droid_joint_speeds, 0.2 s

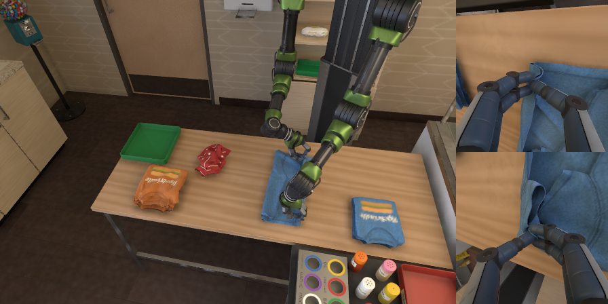R joints -32 3 77 64 -92 75, 312 107 84, -25 34 -90, 59 -68 -43, 0, tips 0 -5 140, 12 5 144, -12 6 144. L joints 8 21 56 20 -71 109, 563 290 45, -20 27 -94, 50 -80 -33, 0, tips 0 5 141, 12 -7 144, -12 -5 144. Torso joints 787. Base. Camera 1184 652 1190, -42 -54 -73, -75 66 -6

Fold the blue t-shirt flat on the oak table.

[0.22, 0.13, -0.39, 0.09, -0.27, -0.50, 1.00, 0.000, 0.000, 0.000, 0.000, 0.000, 0.000, 0.000, 0.000, 0.000, -0.12, 0.12, -0.23, -0.22, 0.09, 0.15, 1.00, 0.000, 0.000, 0.000, 0.000, 0.000, 0.000, 0.000, 0.000, 0.000, 0.000, 0.000, 0.000, 0.00]
